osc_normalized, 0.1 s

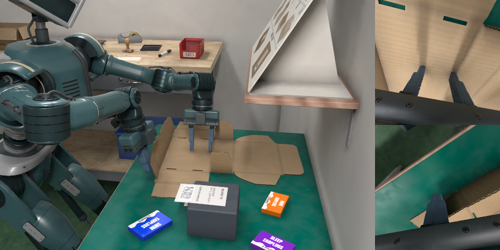R 377 -164 31, 23 1 -97, 33 94 8, 0. L 512 10 17, 1 -27 -96, 100 0 1, 49. Base. Camera 629 -1094 568, -13 91 -39, 99 14 -1

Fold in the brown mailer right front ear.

[0.068, 0.002, 0.024, 0.032, 0.000, -0.099, 1.00, 0.000, 0.000, 0.000, 0.000, 0.000, 0.000, 0.09, 0.000, 0.000, 0.000]
